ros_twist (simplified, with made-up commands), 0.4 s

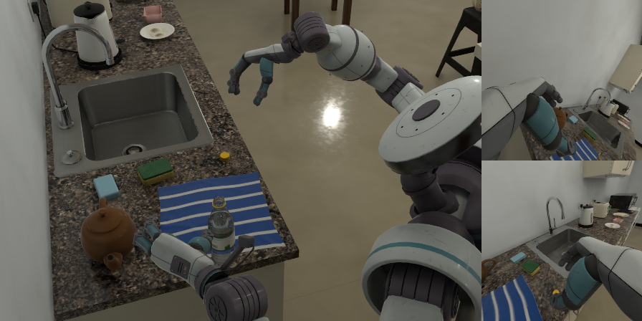R 702 -226 233, 15 54 -83, 96 -27 0, 68, tips 22 14 153, 34 102 155, 9 102 155. L 574 322 256, 49 -76 -43, -87 -42 -25, 94, tips 22 -1 154, 30 -115 155, 6 -115 154. Camera 76 917 1085, 38 -66 -65, -88 -47 -4

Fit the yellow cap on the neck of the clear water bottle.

right_twist: {linear: {x: 0.074, y: 0.052, z: -0.173}, angular: {x: -0.67, y: 0.13, z: 0.23}}
right_gripper: {position: 0.068}
right_thumb: {thumb_x: 0.000, thumb_y: 0.005, thumb_z: 0.003}
right_index: {index_x: 0.000, index_y: 0.000, index_z: 0.000}
right_middle: {middle_x: 0.000, middle_y: 0.000, middle_z: 0.000}
left_twist: {linear: {x: -0.020, y: -0.119, z: -0.113}, angular: {x: 0.30, y: 0.30, z: -0.50}}
left_gripper: {position: 0.094}
left_thumb: {thumb_x: 0.000, thumb_y: 0.000, thumb_z: 0.000}
left_index: {index_x: 0.000, index_y: 0.000, index_z: 0.000}
left_middle: {middle_x: 0.000, middle_y: 0.000, middle_z: 0.000}
